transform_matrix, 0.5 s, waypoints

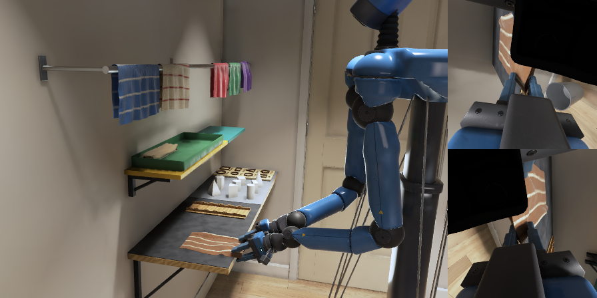R 485 7 767, 88 7 -47, 47 -1 88, 24. L 488 112 766, 88 -11 -47, -47 1 -88, 29. Base. Camera 213 1439 1468, 24 -95 -22, -97 -25 2
right matrix: -0.052 0.474 0.879 0.485 0.998 -0.011 0.065 0.007 0.041 0.881 -0.472 0.767; gripper: 0.024
left matrix: -0.099 -0.470 0.877 0.488 -0.994 0.006 -0.109 0.112 0.046 -0.883 -0.468 0.766; gripper: 0.029
base: 0.000 0.000 0.000

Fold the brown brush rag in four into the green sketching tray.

right matrix: -0.052 0.474 0.879 0.482 0.998 -0.010 0.065 0.007 0.040 0.880 -0.473 0.771
left matrix: -0.098 -0.471 0.876 0.484 -0.994 0.007 -0.108 0.112 0.045 -0.882 -0.469 0.770; gripper: 0.024
base: -0.001 0.000 0.000
